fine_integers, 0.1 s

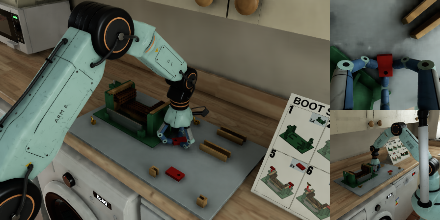R 534 1 12, 0 1 -100, -94 -35 -1, 33, tips 0 -25 132, 22 13 132, -21 12 132. Base. Camera -124 -482 658, 65 54 -53, 64 -77 2
53445,104,1228,-25764,17807,77,3332,0,-2487,13249,2168,1270,13216,-2088,1179,13182,0,0,0

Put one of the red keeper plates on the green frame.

54157,-267,4105,-25900,17222,-598,1799,0,-2286,13123,1785,971,13028,-1781,1045,13051,4,1,0
